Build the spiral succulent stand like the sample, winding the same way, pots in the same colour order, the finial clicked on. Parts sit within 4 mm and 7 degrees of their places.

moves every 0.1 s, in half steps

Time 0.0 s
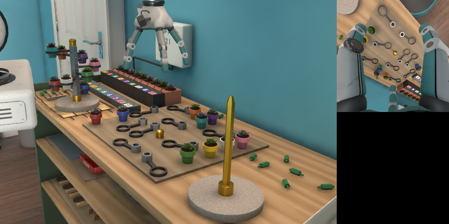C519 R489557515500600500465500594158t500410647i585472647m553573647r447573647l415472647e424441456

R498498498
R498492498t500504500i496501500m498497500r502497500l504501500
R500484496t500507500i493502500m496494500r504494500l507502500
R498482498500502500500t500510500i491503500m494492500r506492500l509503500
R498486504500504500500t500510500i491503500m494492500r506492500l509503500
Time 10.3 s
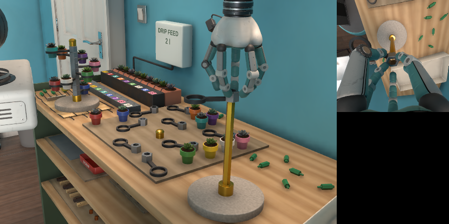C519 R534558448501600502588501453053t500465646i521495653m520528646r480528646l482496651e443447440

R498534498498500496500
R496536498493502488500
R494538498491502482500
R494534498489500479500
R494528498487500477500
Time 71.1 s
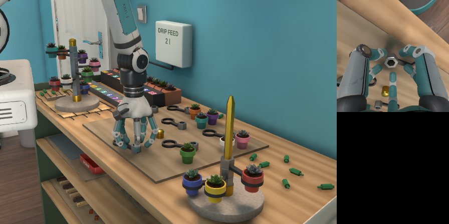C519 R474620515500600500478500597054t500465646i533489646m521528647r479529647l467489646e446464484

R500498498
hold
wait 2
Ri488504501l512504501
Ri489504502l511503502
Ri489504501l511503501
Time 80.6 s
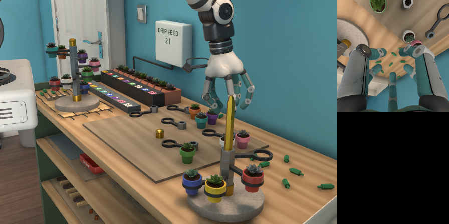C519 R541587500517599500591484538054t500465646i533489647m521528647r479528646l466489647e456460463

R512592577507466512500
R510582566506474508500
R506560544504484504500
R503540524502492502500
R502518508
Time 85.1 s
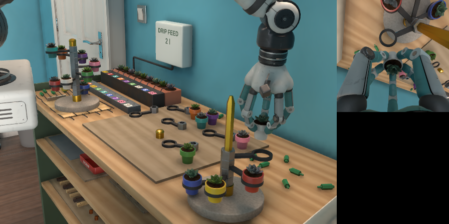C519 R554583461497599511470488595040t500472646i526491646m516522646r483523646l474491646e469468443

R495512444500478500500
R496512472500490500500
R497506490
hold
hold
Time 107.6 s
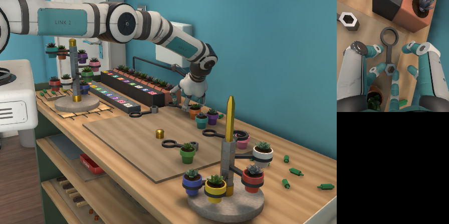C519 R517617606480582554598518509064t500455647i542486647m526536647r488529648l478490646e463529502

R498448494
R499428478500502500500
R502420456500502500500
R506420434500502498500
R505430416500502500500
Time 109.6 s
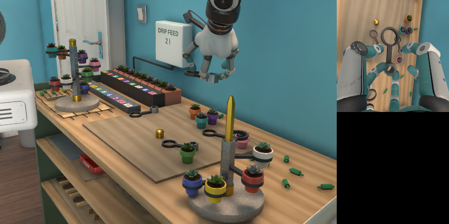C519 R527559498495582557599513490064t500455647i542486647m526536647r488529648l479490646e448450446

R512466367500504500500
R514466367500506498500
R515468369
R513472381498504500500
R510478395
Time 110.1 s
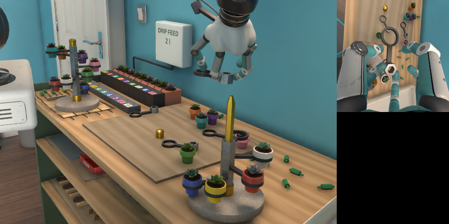C519 R531551463498582558598512486064t500455647i542486647m526536647r488529648l479490646e445448434

R508488423500502500500
R505500454
R501504480
hold
R498498498
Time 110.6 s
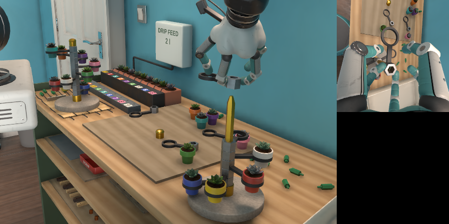C519 R532550452499582558598512485064t500455647i542486647m526536647r488529648l479490646e446448430

hold
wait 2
R498498500
R498498502
hold
hold
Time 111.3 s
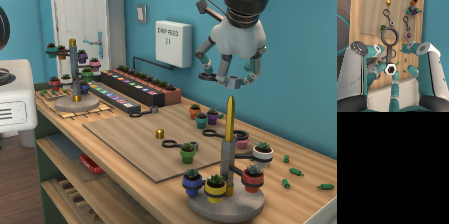C519 R532550452499582558598512485064t500455647i542486647m526536647r488529648l479490646e446448430

R498500500
R496506498500502494500
R492512498497502490500
R490514497497502490500
R492516498499502490500
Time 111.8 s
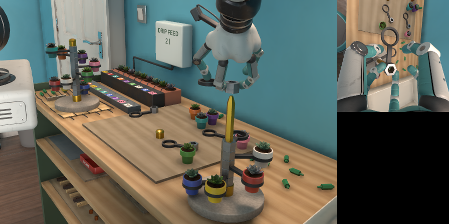C519 R532553452504582557599506484064t500455647i542486647m526536647r488529648l479490646e444447431

R496522498
R496528498500500498500
R498534498
R498538498
R498548500
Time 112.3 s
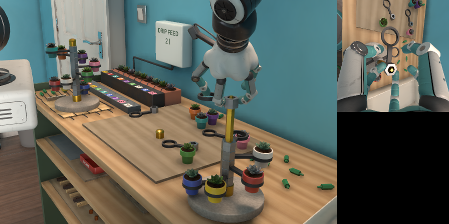C519 R531563452506582557599503484064t500455647i542486647m526536647r488529648l479490645e447449430

R496556498
R496562498
R498560498
R498550498
R498536500
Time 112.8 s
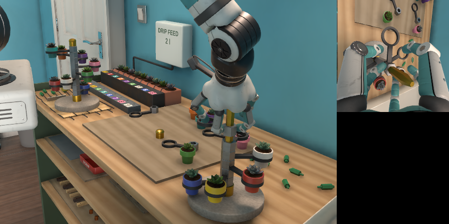C519 R531578452506582557599504484065t500455647i542486647m526536647r489529648l479491645e455455428

R498518500
hold
R498498498
hold
R498498500r499491498l496501501
R498498504r499497499l499500500
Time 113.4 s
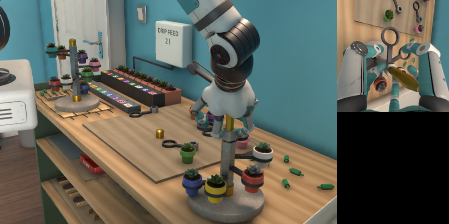C519 R531580452506582557599503484064t500455647i542486647m526536647r489529648l479490646e457456428

R500498506r500501500
R498500506t500499500i501500500m501501500r500501500
Rt500498500i502499500r500501500l501501499
R498498500t500499500i501500500
hold
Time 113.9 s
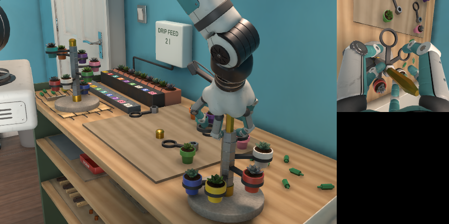C519 R532581453506582557599504484068t500454647i544486647m527537647r488531648l477489646e457456429

Rt500501500i499500500m499499500r494508500l488496500
Rr495507500l489497498
Rl489497497
Rr495500499l487497500
Rr494498499l491499502
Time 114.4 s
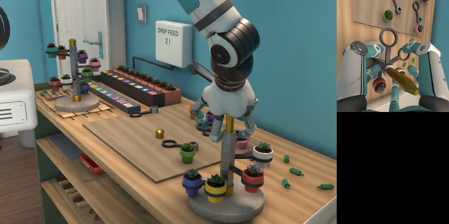C519 R532580453506582557599503484071t500455647i543486647m526536647r482537648l464486643e457456429

Rr494498499l495501503
Rr496499499
hold
Rr498500500
hold
Rr499500500
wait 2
R495480482t500503500i497501500m498497500r502497500l503501500
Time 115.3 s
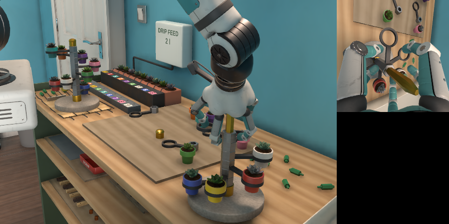C519 R532580453506582557599504484072t500455647i543486647m526536647r475535647l459487646e457456429

R494458464t500507500i494502500m497496500r503496500l504502500
R491430448498504502500t500505500i495502500m497496500r503496500l504502500
R489412447496508506500t500505500i495502500m497496500r503496500l504501500
R486410463495514510500t500505500i495502500m497496500r502497500l504501500
R485420489493520514500t500504499i495502499m497496499r503495499l505501499
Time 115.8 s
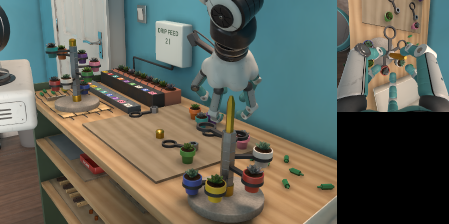C519 R530564442507583555598506479060t500462647i537488647m523531647r478530647l464488646e446449427

R483436525491524517500t500515494i480507492m488483492r513482491l520507492
R483450557489528519500t500501500i499500500m499499500r501499500l501500500
R481466587487536523500r497505502
R480480607485544527500t500493503l491497504
R482494611483548527500
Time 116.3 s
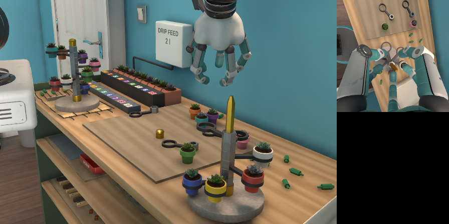C519 R525551455505590544585519451049t500467646i531490646m519526646r482526646l469490646e434443436

R484502605483550523500
R486506599483552521500
R485510597483554521500
R485518597483554519500
R485528595481554515500
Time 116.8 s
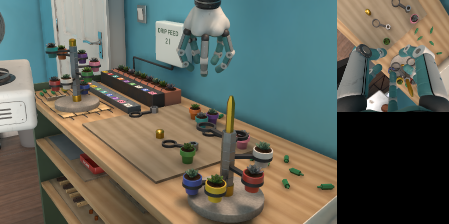C519 R521554486501597524542521412053t500465646i533489646m520528646r480528646l467489647e435443447

R487538591481556515500
R487556587481558513500
R487576581480558509500
R488592571480558507500
R491602557480556505500
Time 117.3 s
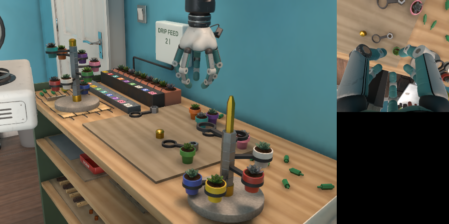C519 R518572509498600504489504401053t500465646i533489646m520528646r480528646l467489647e446453463

R494612538482550503500
R495616524484542501500
R497610510490530499500
R498596502496516498500
R498570498
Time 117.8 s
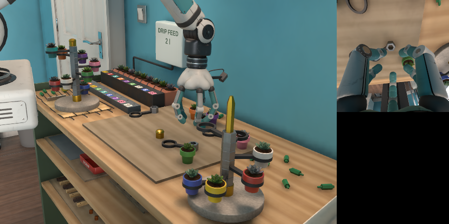C519 R517602516496600492457491410053t500465646i533489646m520528646r480528646l467489647e459470477

R498544496
R498518496
hold
hold
hold
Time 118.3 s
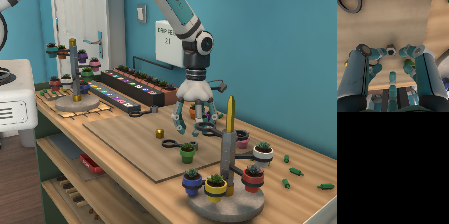C519 R517608516496600492457491410053t500465646i533489646m520528646r480528646l467489647e461473479

R500498498500502500500
hold
R498508498500500500500
R498524498
R498536498
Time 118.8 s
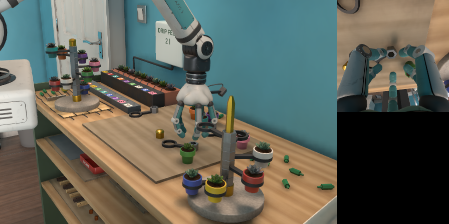C519 R517612516496600492456491410053t500465646i533489646m520528646r480528646l467489647e462475480

R500540498
R498534498
R498524496
R498514496
hold
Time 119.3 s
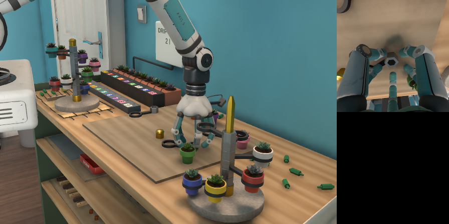C519 R517620516496600492456491410053t500465646i533489646m520528646r480528646l467489647e465480482

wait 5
R500498496
hold
hold
Ri498501500l502501500
Ri489504501l511504501
hold
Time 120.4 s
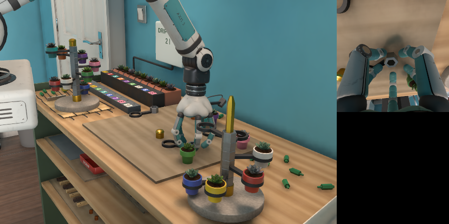C519 R517620516496600492456491410053t500465646i530490647m520528646r480528646l470490647e465480482

Ri489504501l511504501
Ri489503500l511503500
Ri488504499l512504498
Ri489503499l513504498
Ri488502498l513503497
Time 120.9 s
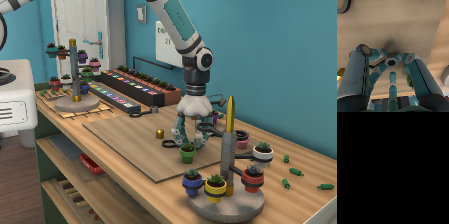C519 R517619516496600492456491410053t500465646i520495650m520528646r480528646l480495650e465480482

Ri485501496l516502495
Ri483501495l518501494
hold
hold
hold
R498480496
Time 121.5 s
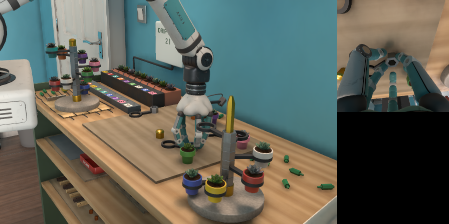C519 R517618516496600492456491410053t500465646i520496653m520528646r480528646l481496652e465480481

R500454494500498500500
R503420484500492500500
R504396466500486500500
R511388445500480500500
R516392427500476500500
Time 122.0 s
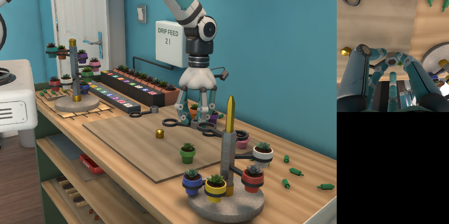C519 R519595507497600492468492406053t500465646i520495653m520528646r480528646l481495652e457466473

R519400413500472500500
R521406407500468500500
R523410403500468500500
R522414401498470502500
R522418397498474502500
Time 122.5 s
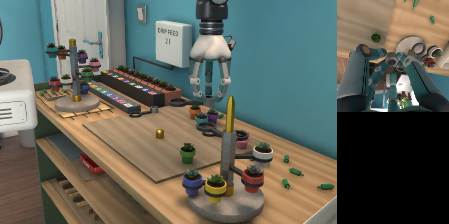C519 R525570481500600492496492400053t500465646i520495653m520528646r480528646l481495652e448451456

R524422394498476500500
R524426392498482500500
R524432392500490500500
R521444405
R516458423498500500500
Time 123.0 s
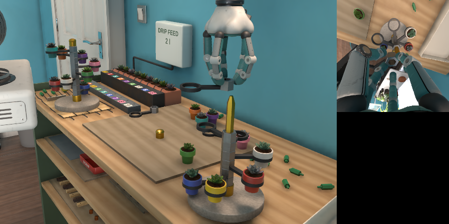C519 R532552454501600492507492401053t500465646i520495653m520528646r480528646l481495652e441446444

R511478449
R506496472
hold
hold
hold
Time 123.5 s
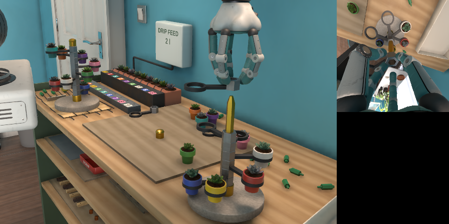C519 R533551449500600491507491401053t500465646i520495653m520528646r480528646l481495652e441446442

hold
R498510496500500498500
R496524494498500496500
R496532496
R498532498
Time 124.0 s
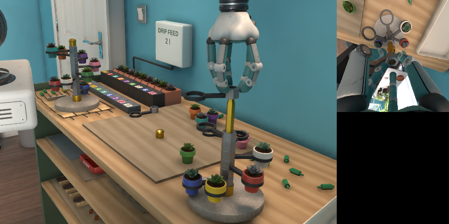C519 R533557448502599490507490401053t500465646i520495653m520528646r480528646l481495652e442446443

R498536498
R498544498
R498554498
R498560498
R498554496
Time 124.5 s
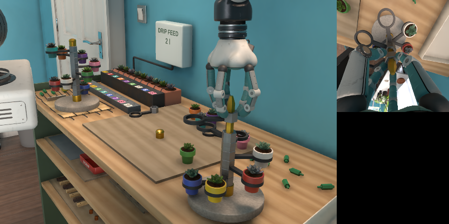C519 R533571448502599490507490401053t500465646i521494653m520528646r480528646l481494652e448450443

R498542496
R498522498
hold
hold
hold
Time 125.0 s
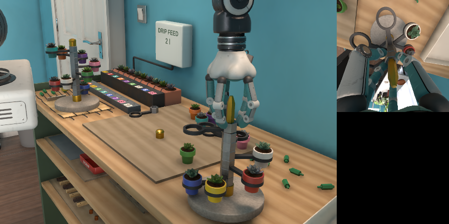C519 R533575448502599490507490401053t500465646i521494653m520528646r480528646l481494652e451451444

R498498498i491501497l509501497
R498500498i499500500l500501500
Rt500499500i500500499l499500500
Ri501500499m501501500r499501500
Rt500498500m501502500r499502500l500499499
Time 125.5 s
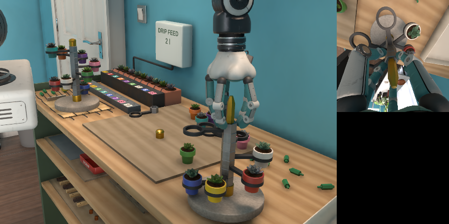C519 R533576448502599490507490401055t500464646i523494653m521529646r480529647l479494653e451452444

Rt500498500i501500499m501502500r499502500l499499499
Rt500495500i504498498m503504500r497504500l496498498
R498486498i501499496m503504500l498499497
R498462498i500499496r498502500l498499496
R500436500t500501500i501499497m501500500l498499497
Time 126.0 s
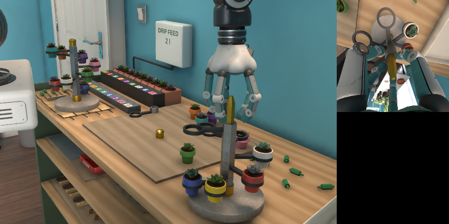C519 R533570448502599490507490401065t500459647i523493648m524533646r477533647l478493648e449450444

R498416504500498500500i504498498m499499500r500499500l495498498
R501418518500496500500t500503500i507498499m499498500r501498500l493498499
R506436540500496500500i508497499m498498500r502497500l491497499
R512466565500494500500t500503500i507498500m498498500l493498500
R517496591498492500500t500503500m498497500r502497500
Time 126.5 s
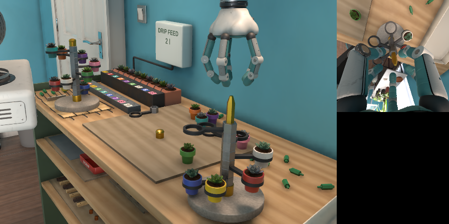C519 R535554457503599490510490401059t500462647i531490647m522531646r478530647l469490646e443447446

R520520609498490500500
R521538617498488500500r501499500
R521550615498488500500
R520556613500488500500
R518560611500486500500
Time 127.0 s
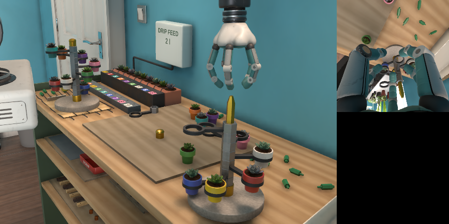C519 R541565489503599488521487403054t500465647i533489647m521529646r479528647l467489647e455458460

R518564609500486498500
R520568605498486498500
R520572601498486500500
R518580597500488500500
R517588591500488498500
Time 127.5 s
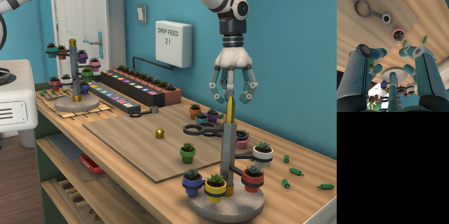C519 R547588521505599486534485407054t500465647i533489647m521529646r479528647l467489647e466478478

R515588579500490498500
R512586567500492498500
R511572547502494498500
R506552528502496500500
R503528512
